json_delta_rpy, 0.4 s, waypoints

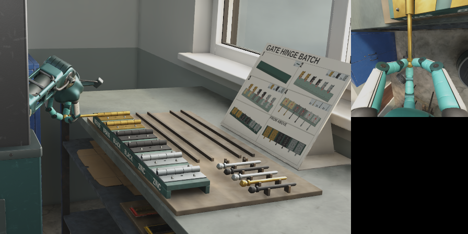R 505 -283 55, 52 -7 -85, -72 50 -49, 9, tips 0 -12 152, 12 7 151, -11 6 151. Base. Camera -1002 5 476, 89 -37 -26, -38 -93 5

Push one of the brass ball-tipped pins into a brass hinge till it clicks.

{"arm": {"position": {"x": 1.2, "y": -21.8, "z": 0.4}, "rotation": {"roll": -0.2, "pitch": 8.9, "yaw": -0.4}, "grip": 0.19, "thumb": {"thumb_x": 1.0, "thumb_y": 28.2, "thumb_z": -19.4}, "index": {"index_x": -32.9, "index_y": -22.0, "index_z": -30.9}, "middle": {"middle_x": 32.9, "middle_y": -18.9, "middle_z": -28.9}}}
